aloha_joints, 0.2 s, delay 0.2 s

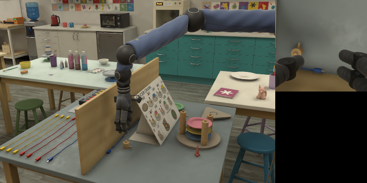R joints 94 -10 -113 58 -72 17 64, 852 241 173, -2 0 -100, -9 100 0, 56, tips 0 -40 177, 15 39 178, -15 38 178. Torso joints 783. Base. Camera 311 1338 786, 37 -86 -34, -92 -39 -2
[1.641, -0.178, -1.979, 1.004, -1.254, 0.289, 1.125, 0.37, 0.000, -0.040, 0.177, 0.015, 0.039, 0.178, -0.015, 0.038, 0.178, 0.783, 0.000, 0.000, 0.000]

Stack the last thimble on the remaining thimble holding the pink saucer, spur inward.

[1.564, -0.103, -1.989, 0.981, -1.214, 0.218, 1.188, 0.37, 0.000, -0.040, 0.177, 0.015, 0.039, 0.178, -0.015, 0.039, 0.178, 0.783, 0.000, 0.000, 0.000]
